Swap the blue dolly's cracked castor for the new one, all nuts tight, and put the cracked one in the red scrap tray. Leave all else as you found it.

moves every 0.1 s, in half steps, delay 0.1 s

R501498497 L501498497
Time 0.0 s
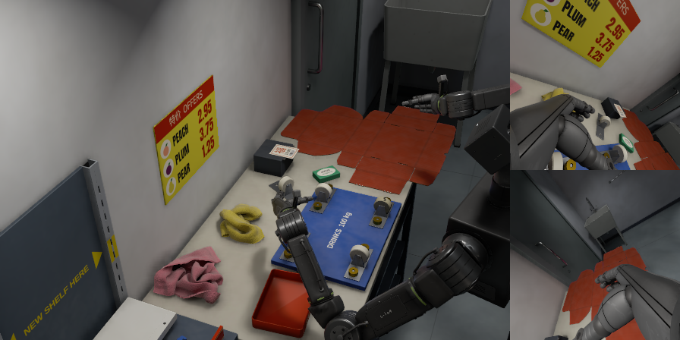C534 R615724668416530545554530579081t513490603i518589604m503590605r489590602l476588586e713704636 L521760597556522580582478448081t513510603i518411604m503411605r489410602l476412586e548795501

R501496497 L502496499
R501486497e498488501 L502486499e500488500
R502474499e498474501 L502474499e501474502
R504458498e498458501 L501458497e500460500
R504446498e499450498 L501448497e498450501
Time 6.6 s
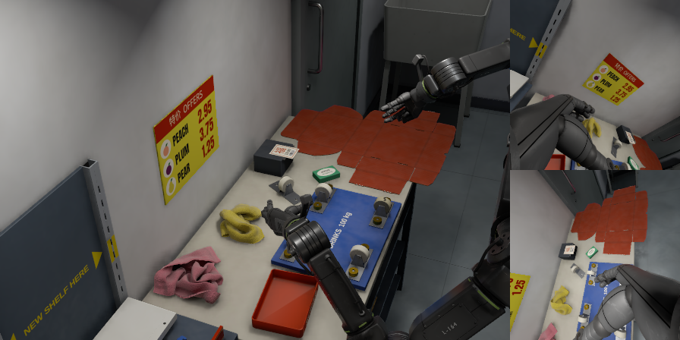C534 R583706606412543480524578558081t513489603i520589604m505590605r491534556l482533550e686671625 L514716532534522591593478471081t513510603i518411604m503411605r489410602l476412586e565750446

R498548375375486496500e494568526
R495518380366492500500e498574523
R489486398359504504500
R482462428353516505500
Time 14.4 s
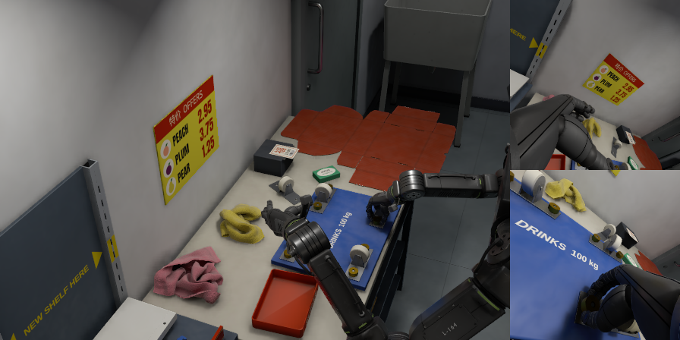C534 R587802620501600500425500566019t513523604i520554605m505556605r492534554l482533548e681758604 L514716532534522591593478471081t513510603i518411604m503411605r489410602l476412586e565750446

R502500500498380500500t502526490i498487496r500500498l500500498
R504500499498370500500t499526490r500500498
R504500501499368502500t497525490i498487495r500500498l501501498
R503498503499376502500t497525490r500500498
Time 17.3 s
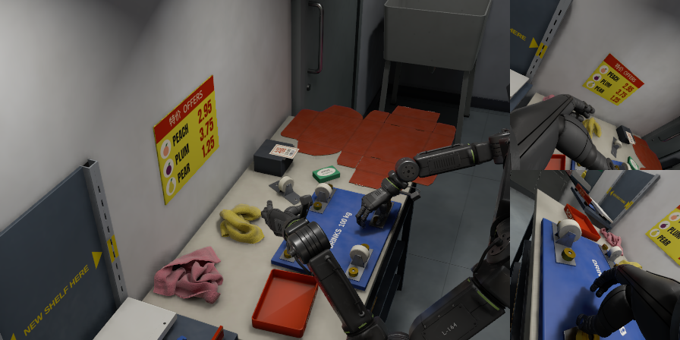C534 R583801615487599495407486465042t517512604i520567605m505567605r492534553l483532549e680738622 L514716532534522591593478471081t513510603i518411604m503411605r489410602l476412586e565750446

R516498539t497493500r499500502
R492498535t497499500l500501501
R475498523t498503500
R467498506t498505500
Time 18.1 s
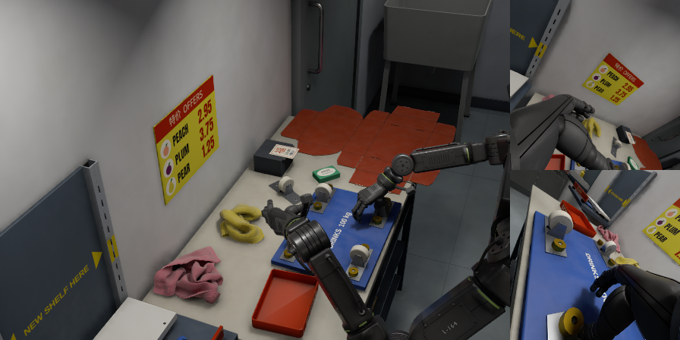C534 R577801619487599495407486465043t509511604i520567605m505567605r491534555l482533550e675741621 L514716532534523591593478471081t513510603i518411604m503411605r489410602l476412586e565750446

R501498463t505505500
R521498468
R536498479t505500501
R546500495t504497501
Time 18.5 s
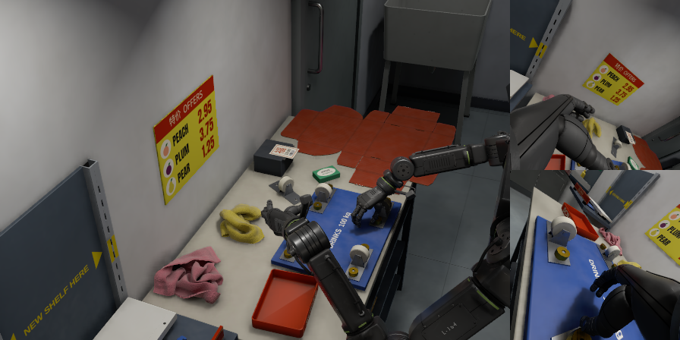C534 R579800614487599495407486465036t513518604i520567605m505567605r491534555l482533550e677740621 L514716532534522591593478471081t513510603i518411604m503411605r489410602l476412586e565750446

R546500511t502494501
R534500531t499492501
R516500541t497492500
R495498536t496493500
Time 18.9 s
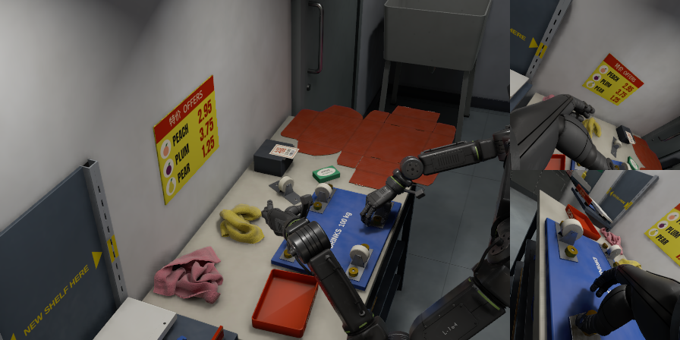C534 R585800618487599495407486465042t517512605i520567605m505567605r491534555l482533550e681737622 L514716532534522591593478471081t513510603i518411604m503411605r489410602l476412586e565750446

R476498527t495496500
R463498509
R461498499t497501499
R471496493t498504499
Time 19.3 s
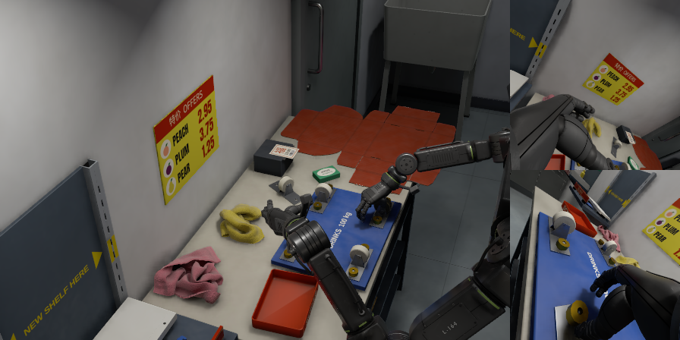C534 R580800621487599495407486465049t511505605i520567605m505567605r491534555l482533550e676740622 L514716532534522591593478471081t513510603i518411604m503411605r489410602l476412586e565750446

R486498493t500506500
Rt501506500
Rt502505500
Rt502505500
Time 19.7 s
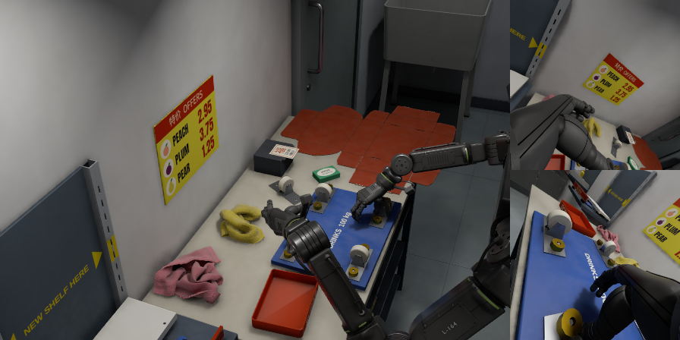C534 R578800621487599495407486465044t510510604i520567605m505567605r491534555l482533550e675741621 L514716532534522591593478471081t513510603i518411604m503411605r489410602l476412586e565750446

Rt503504500
hold
Rt504503500
R499498496
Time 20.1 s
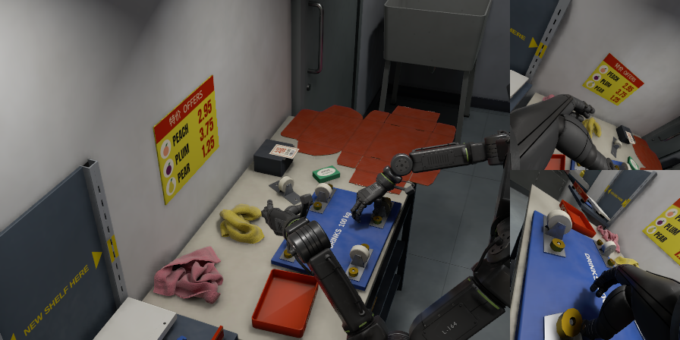C534 R578800621487599495407486465042t511513604i520567605m505567605r491534555l482533550e675741621 L514716532534522591593478471081t513510603i518411604m503411605r489410602l476412586e565750446

R495496487
R489496474t504501501
R493496465t504500501
R505498462
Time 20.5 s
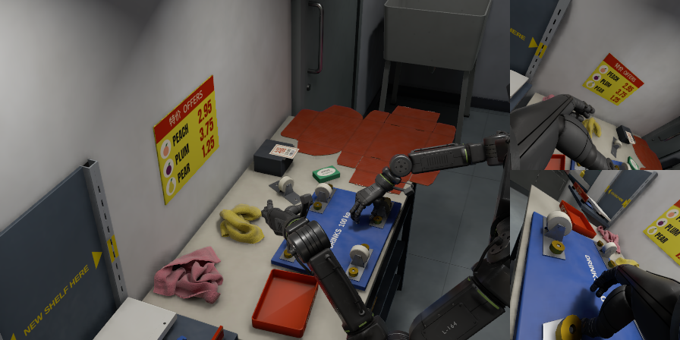C534 R576800618487599495407486465039t512515605i520567605m505567605r491534555l482533550e674741621 L514716532534522591593478471081t513510603i518411604m503411605r489410602l476412586e565750446

R523498470t504497500
R536498481t503496500
R545498497t502495500
R546500511t500493500
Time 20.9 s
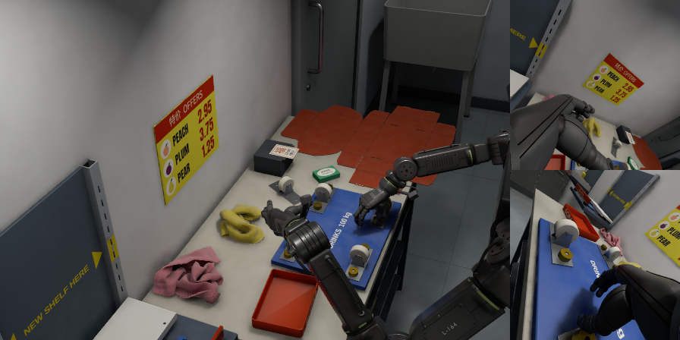C534 R581800614487599495407486465039t517516604i520567605m505567605r491534555l482533550e679739622 L514716532534522591593478471081t513510603i518411604m503411605r489410602l476412586e565750446

R534500531t498493500
R516500541t497494500
R493498537t497498500
R475496525t497501500
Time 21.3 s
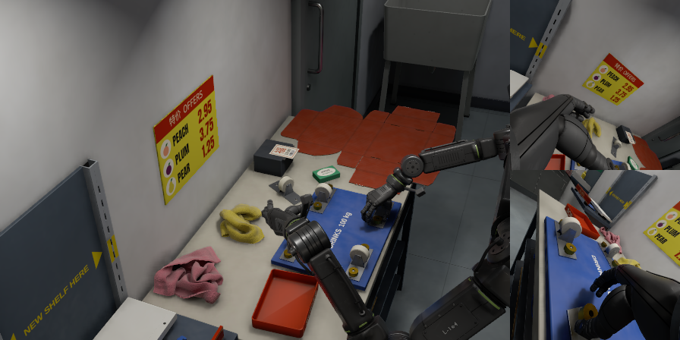C534 R585800620487599495407486465046t514509605i520567605m505567605r491534555l482533550e681737622 L514716532534522591593478471081t513510603i518411604m503411605r489410602l476412586e565750446

R465496507t498502500
R461496493t499504500
R464498480t500505500
R472498470t502507500
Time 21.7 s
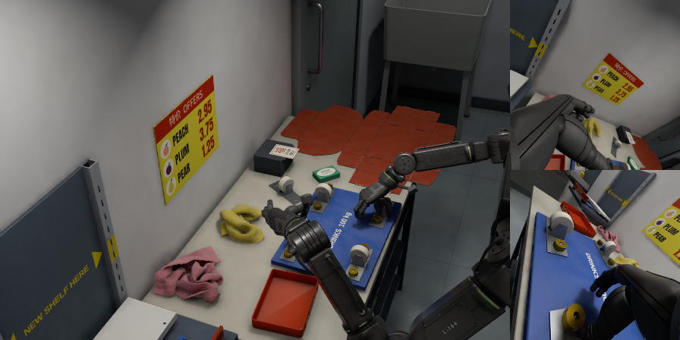C534 R578800621487599495407486465047t509507604i520567605m505567605r491534555l482533550e675740622 L514716532534523591593478471081t513510603i518411604m503411605r489410602l476412586e565750446

R487498464t504507500
R503498462t506505500
R523498468t506502500
R538500478t506499500
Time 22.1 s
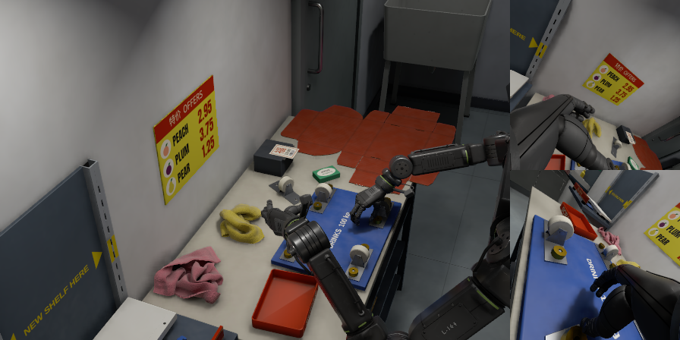C534 R577800615487599495407486465038t512517604i520567605m505567605r491534555l482533550e676741621 L514716532534522591593478471081t513510603i518411604m503411605r489410602l476412586e565750446

R547500497t504497500
R546500511500500498500t502494501
R538502530505500486500t500493501
R530506538510500475500t498493501
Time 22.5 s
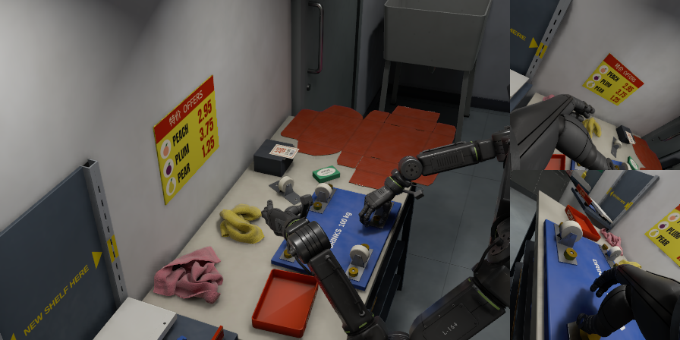C534 R585800616489599496407488465041t517514604i520567605m505567605r491534555l482533550e681736623 L514716532534522591593478471081t513510603i518411604m503411605r489410602l476412586e565750446

R518506531508500475500t497495500
Rt497499500
Rt498501500
R501498498502500500500
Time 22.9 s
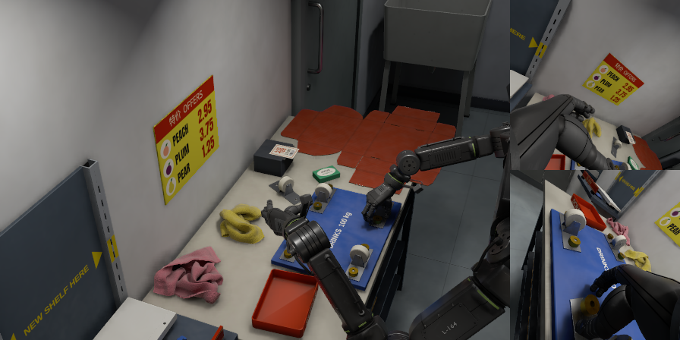C534 R587801620500600499406499465044t513510605i520567605m505567605r491534555l482533550e679735624 L514716532534522591593478471081t513510603i518411604m503411605r489410602l476412586e565750446

Rt499501500
hold
hold
R501498498500502500500t500503500i500498500m500497500
Rt500505500i500495500m500495500
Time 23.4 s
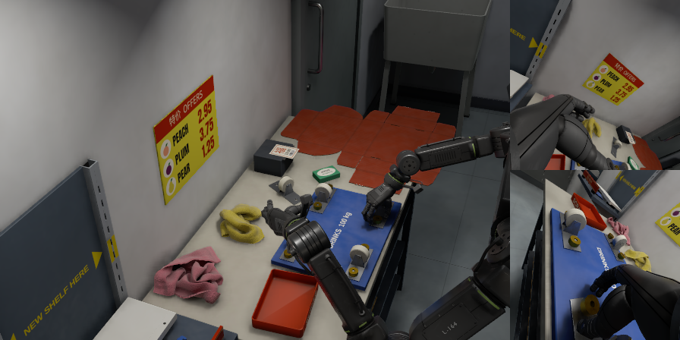C534 R587801620500600500406500465042t513512605i520567605m505566605r491534555l482533550e679735624 L514716532534522591593478471081t513510603i518411604m503411605r489410602l476412586e565750446

Rt500505500m500495500
Rt500505500i500495500m500495500
Rt500504500i500496500m500495500
Rt500505500i500496500m500495500
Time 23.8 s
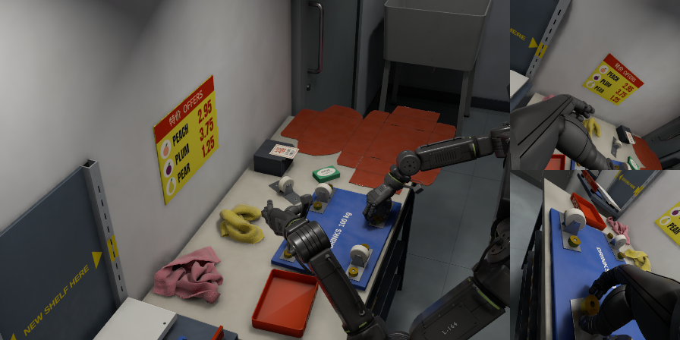C534 R587801620500600500406500466029t513518605i520560605m505559605r491534555l482533550e679735624 L514716532534522591593478471081t513510603i518411604m503411605r489410602l476412586e565750446

Rt500505500i500496500m500495500
Rt500505500i500496500m500495500
R502498500500498500500t500505500i500496500m501500500
R502498500500492500500t500501499i500500501m500499499
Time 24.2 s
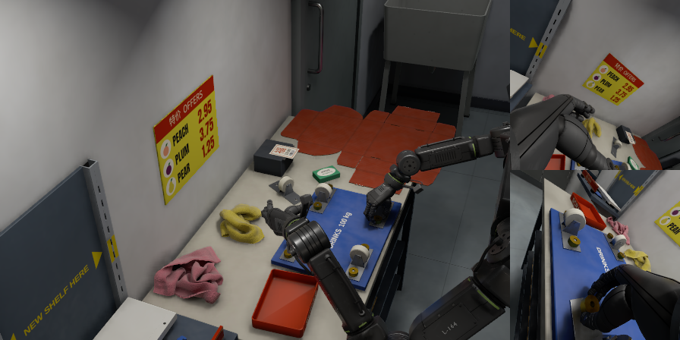C534 R587801620500600500406500465023t513521605i520557605m505557606r491534555l482533550e679735624 L514716532534522591593478471081t513510603i518411604m503411605r489410602l476412586e565750446

R502500500500456500500t500506498i500498499m500496498
R501498498500420500500t501511497i499495498m500493498r500500498l500500498
R500494498500426502500t501514497i499493498m500492498
R500492498499456502500t501513497r500500497l501500498
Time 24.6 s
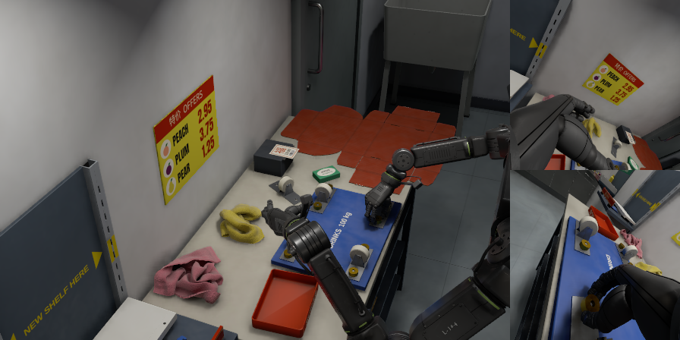C534 R587801620500600500423500436021t513523604i520557605m505556605r491534554l482533548e674737623 L514716532534522591593478471081t513510603i518411604m503411605r489410602l476412586e565750446

R501490498l501501498
R501488498t500513496r500500498
R501488498r500500498l500500498
hold
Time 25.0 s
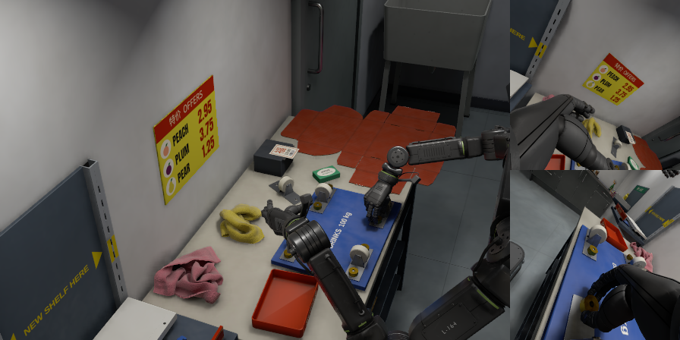C534 R587800620500600499427499431021t513523605i520557605m505556606r491534550l482533545e673738623 L514716532534522591593478471081t513510603i518411604m503411605r489410602l476412586e565750446

Rm500492497r500500498l500500498
hold
Rr500501498l500501498
hold
R501494498
R501496498r500501499l500501499
R501498496
R501500496
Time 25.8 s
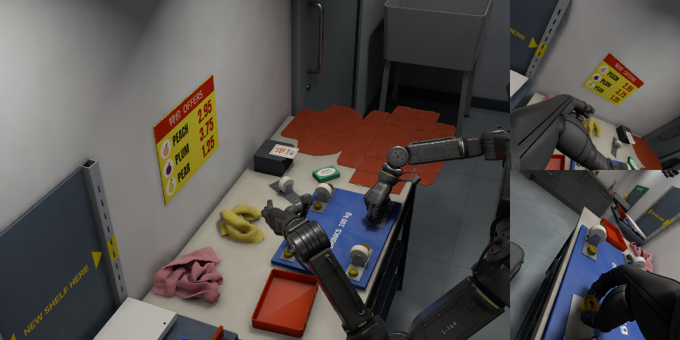C534 R587800620499600499427499431021t513523605i520557605m506556606r492535548l481535543e673738623 L514716532534522591593478471081t513510603i518411604m503411605r489410602l476412586e565750446

R501500498
hold
hold
R501500498502502500500t500510498i500496499m499495498r500501499
R500498498500504500500t500503499i500499499m500498499r500500499
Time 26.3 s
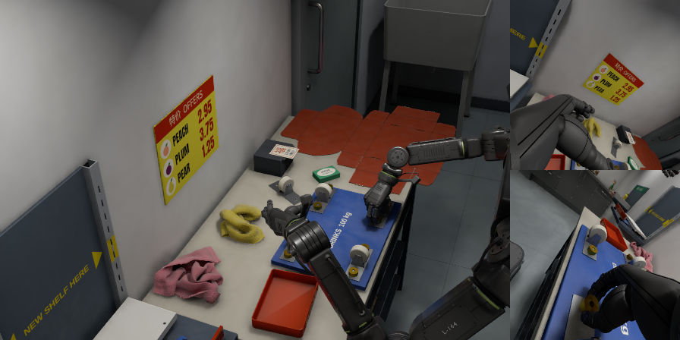C534 R587801620499600500427499432021t513522605i520556605m505555606r492536547l481535543e672738623 L514716532534522591593478471081t513510603i518411604m503411605r489410602l476412586e565750446

R485496498495516505500t500499500i500501500m500501500r500499500
R469494499490528511500t500499500i500502500m500502500r500500501
R458494496488538517500t500500499i500503500m500503500
R455494493488542519500t499502499i500503500m500503500
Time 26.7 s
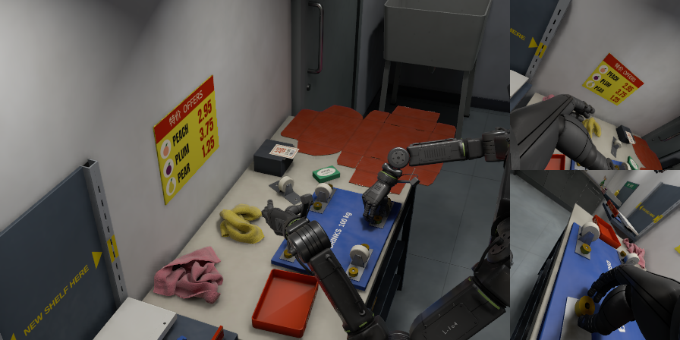C534 R583800620494600496419493442032t512513605i520558605m505557606r492536548l481535543e673739622 L514716532534523591593478471081t513510603i518411604m503411605r489410602l476412586e565750446

R459496483493542514500t501503499i500505500m500507500r500499501l500500501
R468496477498540507500t504500500i500509501m500510500r500499504
R484498469499530502500t504498500i500507500l501498504
R500498467t504497500m500504500l501497504
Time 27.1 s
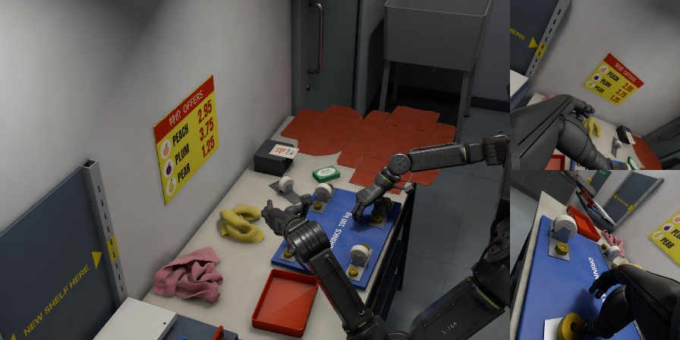C534 R576800617487599495408486464040t510514604i520567605m505567606r492535551l482534545e674741621 L514716532534522591593478471081t513510603i518411604m503411605r489410602l476412586e565750446

R521500470t505497500r500500502l501499504
R536500481t504496500l500500503
R547500497t502495500r500500502
R547500513t499493500
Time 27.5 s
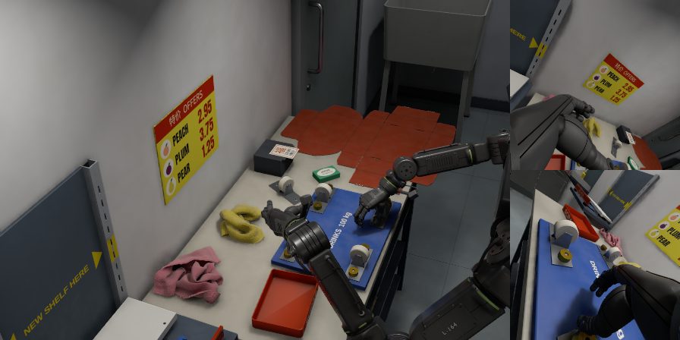C534 R581800614487599495407486465041t517514604i520567605m505568606r492535553l482533549e679738622 L514716532534522591593478471081t513510603i518411604m503411605r489410602l476412586e565750446

R534500529r500500502l500500501
R516498539t497498500
R492500535t497501500r500499501
R475498525t498502500
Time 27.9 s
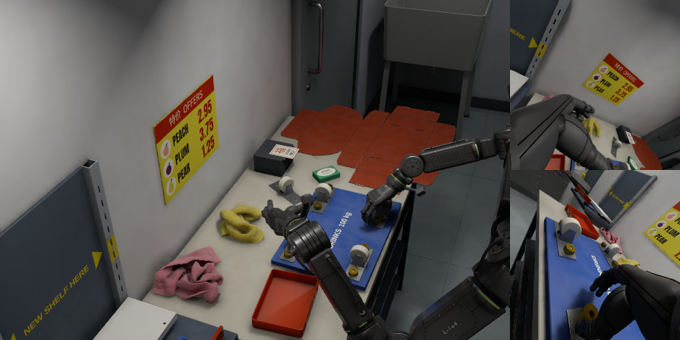C534 R585800620487599495407486465046t514509604i520567605m505568606r492534555l482533550e681736623 L514716532534522591593478471081t513510603i518411604m503411605r489410602l476412586e565750446

R465498507
R463496493t500502500
R466498480t501503501
R474498471t503504501
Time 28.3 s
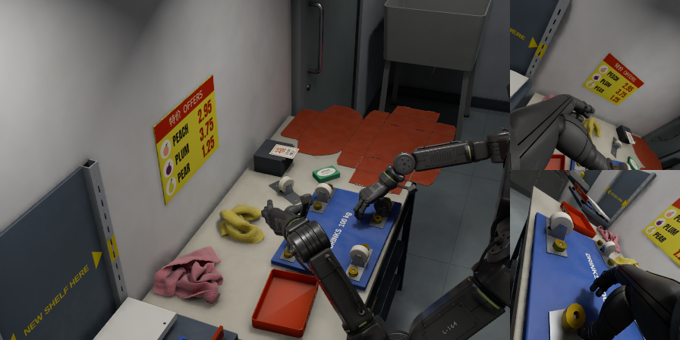C534 R578800621487599495407486465046t509509604i520567605m505568606r492534555l482533550e676740622 L514716532534523591593478471081t513510603i518411604m503411605r489410602l476412586e565750446

R487498464
R503498464t505502500
R521500470t505500500
R536500481t504498500
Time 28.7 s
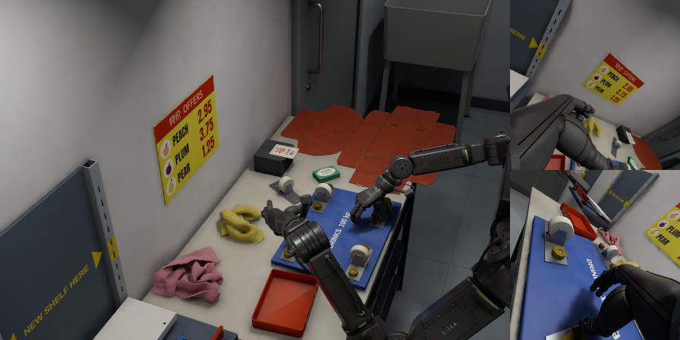C534 R577799615487599495407486465039t514516604i520567605m505568606r492534555l482533550e675740621 L514716532534522591593478471081t513510603i518411604m503411605r489410602l476412586e565750446

R545500497t502496500e533470510
R546500511501502498500t499494500
R540504527505500486500t497494500
R529506536510500475500
